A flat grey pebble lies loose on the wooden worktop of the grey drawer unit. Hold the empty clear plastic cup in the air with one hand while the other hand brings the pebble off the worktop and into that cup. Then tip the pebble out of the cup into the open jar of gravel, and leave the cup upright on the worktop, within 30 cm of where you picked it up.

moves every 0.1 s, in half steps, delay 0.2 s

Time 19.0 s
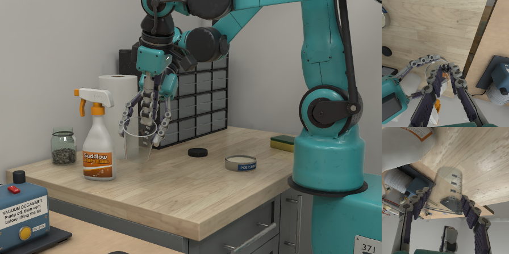C511 R474565542470579446595521479071e566460530 L479550529487594532470527408016e592482483

L491542528
L497534518
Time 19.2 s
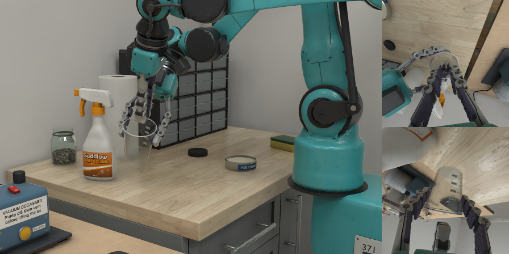C511 R473565542470579446595522479071e566460530 L476552534485592537468531410016e590485484

L501520510
L502508506
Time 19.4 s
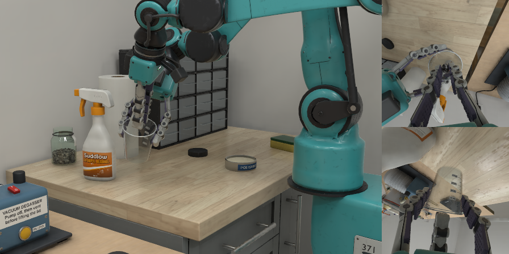C511 R473565542470579446595522479071e566460530 L475556537484591539468532411016e588486485

hold
hold
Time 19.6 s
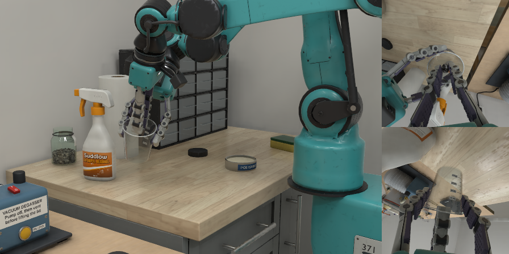C511 R473565542470579446595522479071e566460530 L474558538484591539467532411016e588487486

hold
L502496499500500500510
